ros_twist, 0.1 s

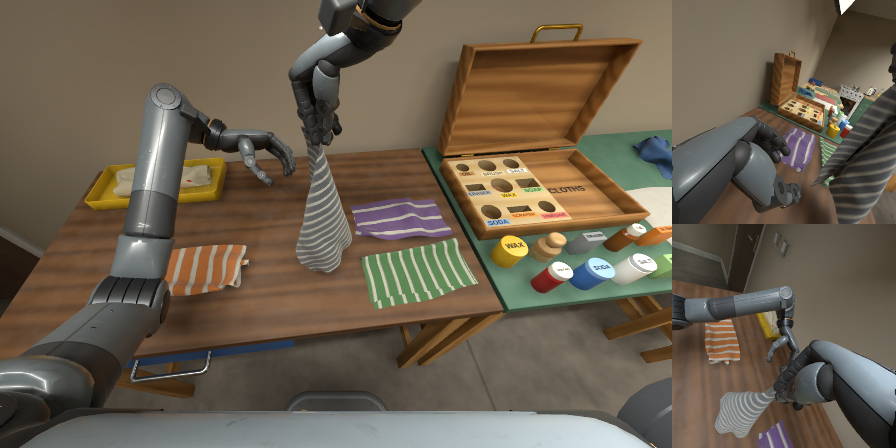R 453 19 1205, -10 -4 -99, 68 73 -9, 0, tips 16 45 124, 24 56 126, 6 48 125, -13 47 121. L 561 126 1039, -56 -57 -60, -71 70 0, 40, tips 17 -18 123, 26 -75 125, 6 -75 124, -15 -76 121. Base. Head 0 52. Camera 125 0 1416, 62 0 -79, 0 -100 0

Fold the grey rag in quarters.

right_twist: {linear: {x: 0.001, y: 0.008, z: 0.021}, angular: {x: 0.00, y: -0.02, z: 0.05}}
right_gripper: {position: 0.000}
right_thumb: {thumb_x: 0.000, thumb_y: 0.000, thumb_z: 0.000}
right_index: {index_x: 0.000, index_y: 0.000, index_z: 0.000}
right_middle: {middle_x: 0.000, middle_y: 0.000, middle_z: 0.000}
right_ring: {ring_x: 0.000, ring_y: 0.000, ring_z: 0.000}
left_twist: {linear: {x: -0.010, y: -0.033, z: 0.013}, angular: {x: -0.10, y: 0.06, z: -0.18}}
left_gripper: {position: 0.040}
left_thumb: {thumb_x: 0.000, thumb_y: 0.000, thumb_z: 0.000}
left_index: {index_x: 0.000, index_y: 0.000, index_z: 0.000}
left_middle: {middle_x: 0.000, middle_y: 0.000, middle_z: 0.000}
left_ring: {ring_x: 0.000, ring_y: 0.000, ring_z: 0.000}
cmd_vel: {linear: {x: 0.000, y: 0.000}, angular: {z: 0.00}}
head: {pan: 0.00, tilt: 0.00}
